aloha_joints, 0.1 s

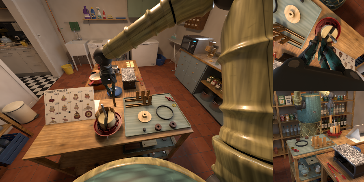R joints 140 12 53 111 -45 -59 53, 599 86 354, 0 0 -100, -27 96 0, 8. Torso joints 664. Base. Head -8 40. Camera 133 -12 742, 76 -11 -64, -14 -99 0
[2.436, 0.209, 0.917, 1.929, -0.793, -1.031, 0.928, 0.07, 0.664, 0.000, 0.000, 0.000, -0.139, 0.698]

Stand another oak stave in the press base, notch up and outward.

[2.380, 0.179, 0.889, 1.963, -0.852, -0.949, 0.927, 0.00, 0.665, 0.000, 0.000, 0.000, -0.137, 0.698]
